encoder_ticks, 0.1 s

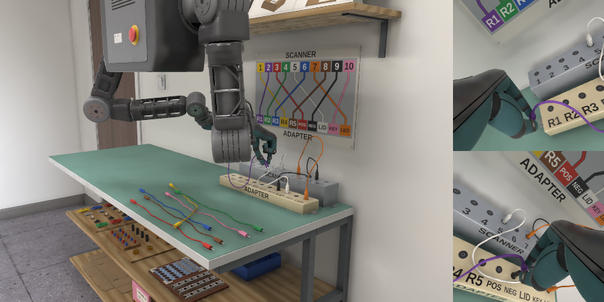R joints 2 4 -49 106 -34 -89 54, 405 -22 140, 2 -16 -99, 98 -20 5, 0, tips 15 36 124, 16 58 126, 7 44 67, -10 41 59. L joints -17 34 -27 129 -11 -71 55, 370 202 141, 3 0 -100, -98 -19 -3, 0, tips 15 -36 124, 16 -59 126, 7 -44 66, -10 -41 59. Torso joints 526. Base. Camera -510 -971 444, 60 77 -20, 79 -61 0
2067,2096,1493,3253,1657,1032,2665,0,15,36,124,16,58,126,7,44,67,-10,41,59,1849,2430,1740,3511,1923,1236,2669,0,15,-36,124,16,-59,126,7,-44,66,-10,-41,59,526,0,0,2048

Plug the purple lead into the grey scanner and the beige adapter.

2140,2092,1478,3213,1754,1084,2771,0,16,44,122,17,49,124,7,44,65,-10,42,58,1835,2450,1811,3503,2044,1340,2700,0,16,-44,122,17,-51,124,7,-44,66,-10,-42,59,526,0,0,2048
